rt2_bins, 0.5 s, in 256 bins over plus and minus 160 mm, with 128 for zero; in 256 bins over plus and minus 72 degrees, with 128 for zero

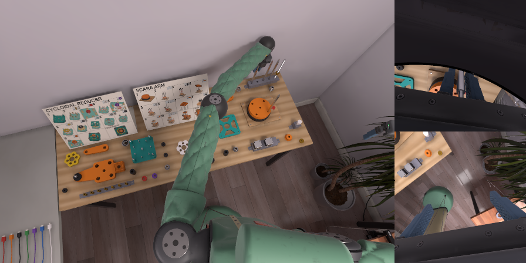R 520 -528 483, 0 0 -100, 0 -100 0, 110. L 1031 -110 181, -1 0 -100, 34 -94 0, 20. Base. Camera 170 178 1329, 35 3 -94, 8 -100 0

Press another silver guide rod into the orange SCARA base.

0 128 128 128 128 128 128 0 128 128 140 128 128 128 255 128 128 128
